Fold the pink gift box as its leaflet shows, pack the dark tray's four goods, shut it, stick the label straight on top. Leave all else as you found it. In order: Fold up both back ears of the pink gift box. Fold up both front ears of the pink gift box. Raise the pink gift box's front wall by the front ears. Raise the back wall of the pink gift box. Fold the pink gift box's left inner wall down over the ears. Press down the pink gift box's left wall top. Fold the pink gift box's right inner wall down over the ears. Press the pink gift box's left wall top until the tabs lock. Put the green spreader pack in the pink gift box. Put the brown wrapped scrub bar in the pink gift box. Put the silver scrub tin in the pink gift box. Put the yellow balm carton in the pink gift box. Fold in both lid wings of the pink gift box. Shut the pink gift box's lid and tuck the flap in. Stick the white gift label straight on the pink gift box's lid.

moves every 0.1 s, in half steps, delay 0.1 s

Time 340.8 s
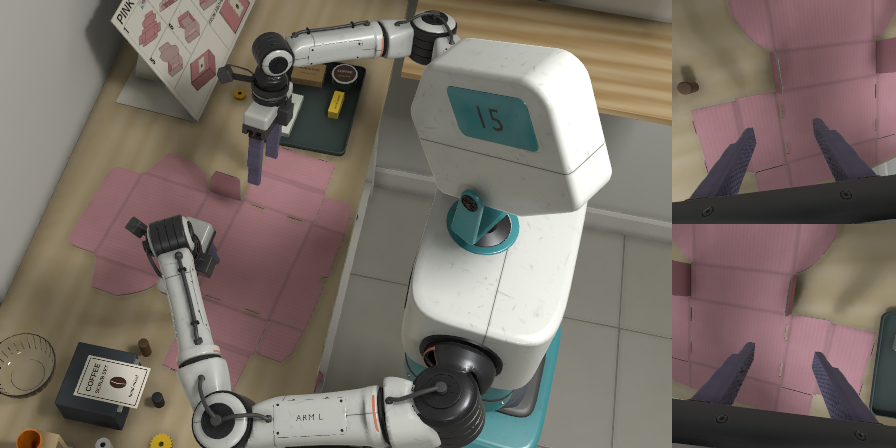C558 R480867511492598482534520592077e556809549 L456866447506598519534480592076e471811362

R594538479516500492500 L587536454482502504500
R588554480509500494500 L582552458489502502500
R584564482506498495500 L576562459492500501500
R578566485506500495500 L571566460492500501500e513530475
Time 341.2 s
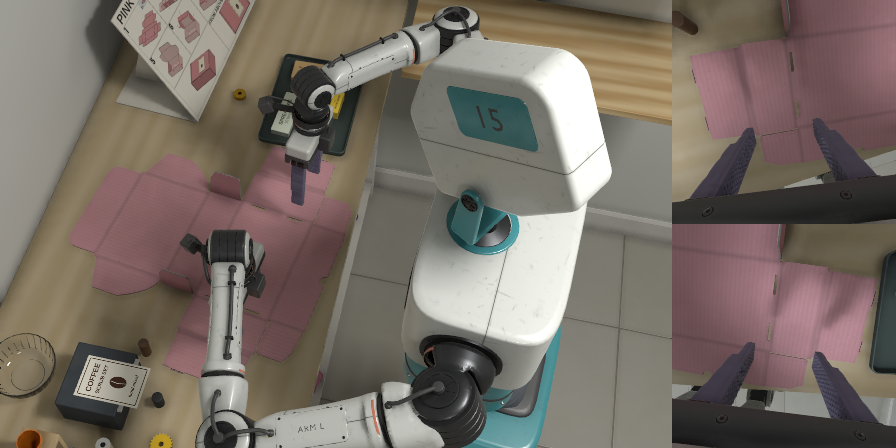C558 R501878507496600492534509594077e567811552 L474877437502600509534491593076e473817356

R558566488505500496500 L557568469e513526482
R539566491 L538564478496500499500
R519550494 L520550490
R505532496 L507536500
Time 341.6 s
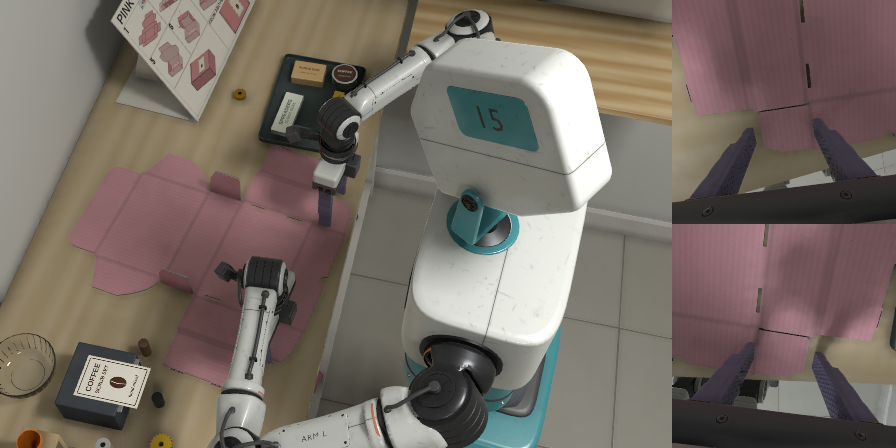C558 R510890505498600494534506594077e572813552 L483889432502600506534494594076e475822353

R498516499 L500518503
hold
hold
R498500496500502500500 L499500504500502500500
R499500492 L500500507
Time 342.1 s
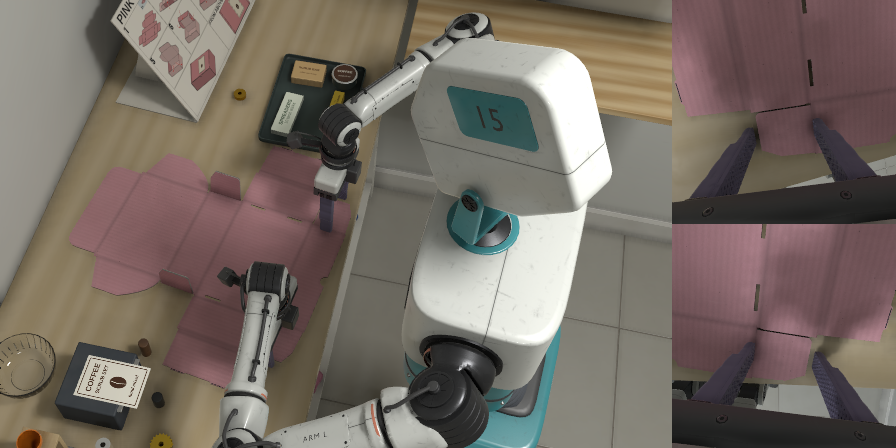C558 R510893505498600494535506594077e572815551 L483892433502600506535494594076e476824354

R498500489 L501500508
R497498490 L501498508
R497488493 L501488506
R497478493e493488503 L503476507
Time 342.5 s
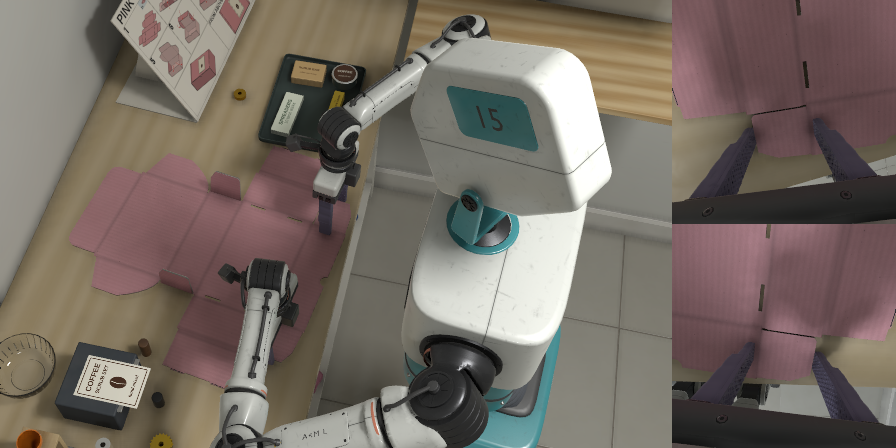C558 R510893503498600495535506593077e571816551 L483892434502600505535494593077e476824355

R497472490 L506470509
R497470488 L506472512
R493472485 L507472515
R494476488 L506476512
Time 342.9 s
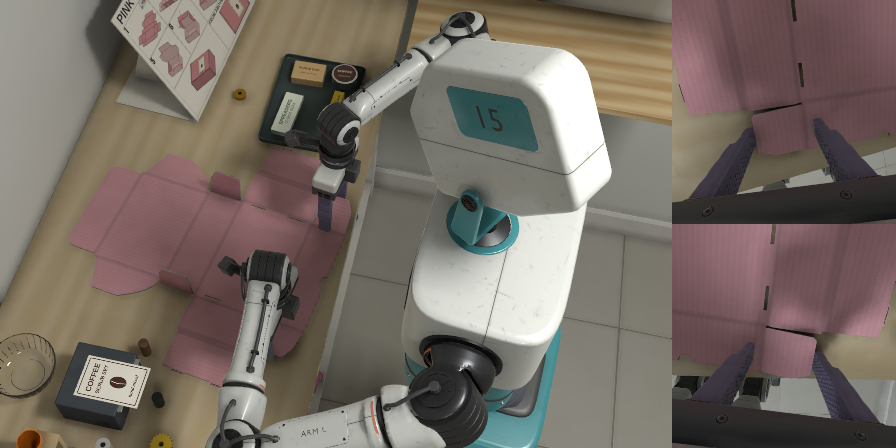C558 R509886502498600495535505593078e569813551 L484886435502600505535495594077e475821357

R503492507490500503500 L497490493510502497500
R511508525483500507500 L492508474517502493500
R511524523476500510500 L493526475524500490500
R503532510473500510500 L497532490527500490500
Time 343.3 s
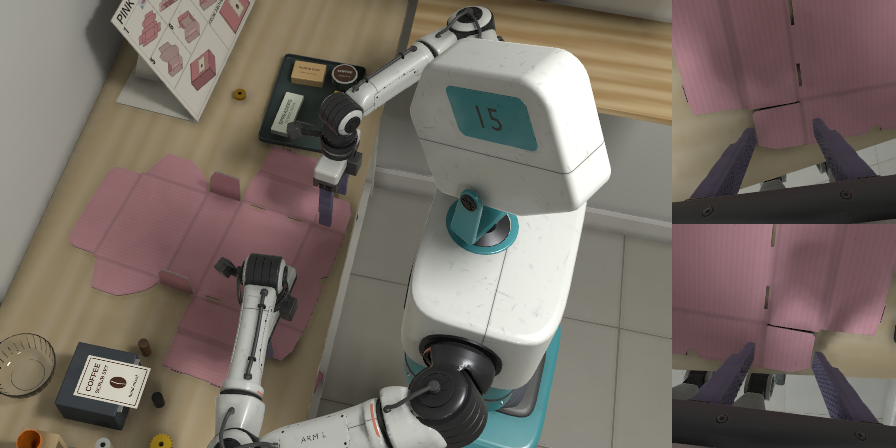C558 R510886505495599487535514593077e579810553 L483886432505599514535486592076e477823346

R499522504483500507500 L497522498517500493500
hold
R500500500
R500500500500500500500 L502500501500500500500
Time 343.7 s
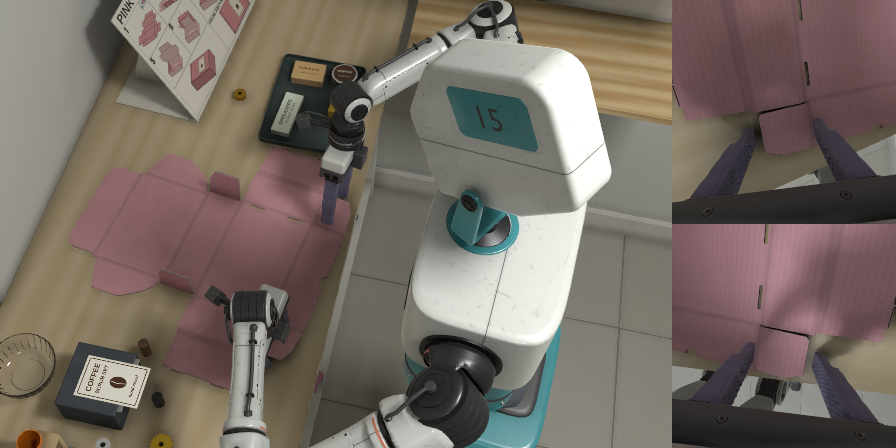C558 R510890505491597476534526590077e583809554 L482890432509597524534474590076e480825340

hold
L500500500
hold
R499498494496500502500 L502498504506500499500
R495496486486500505500 L505494514514500495500
R494488484477500508500 L506488516521500491500
